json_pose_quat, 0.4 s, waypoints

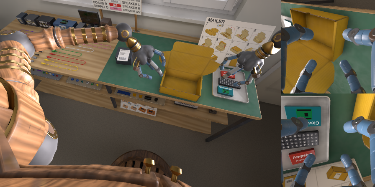R 746 -361 894, -1 29 -96, 69 69 20, 102, tips 0 -65 179, 54 0 179, 0 56 179, -56 0 179. L 638 68 927, 1 -63 -78, -72 54 -45, 85, tips 0 52 179, 52 0 179, 0 -52 179, -53 0 179. Base. Camera 103 17 1543, 50 14 -86, 26 -97 0
{"right": {"position": [0.746, -0.361, 0.894], "rotation": [0.060, -0.370, -0.917, -0.135], "gripper": 0.102, "thumb": [0.000, -0.065, 0.179], "index": [0.054, 0.000, 0.179], "middle": [0.000, 0.056, 0.179], "ring": [-0.056, 0.000, 0.179]}, "left": {"position": [0.638, 0.068, 0.927], "rotation": [0.123, 0.368, -0.868, 0.309], "gripper": 0.085, "thumb": [0.000, 0.052, 0.179], "index": [0.052, 0.000, 0.179], "middle": [0.000, -0.052, 0.179], "ring": [-0.053, 0.000, 0.179]}, "base": [0.000, 0.000, 0.000]}

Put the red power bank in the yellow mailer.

{"right": {"position": [0.773, -0.382, 0.885], "rotation": [0.037, -0.373, -0.923, -0.087], "gripper": 0.075, "thumb": [0.000, -0.052, 0.178], "index": [0.045, 0.000, 0.177], "middle": [0.000, 0.046, 0.177], "ring": [-0.046, 0.000, 0.177]}, "left": {"position": [0.637, 0.068, 0.927], "thumb": [0.000, 0.053, 0.179], "ring": [-0.053, 0.001, 0.179]}}
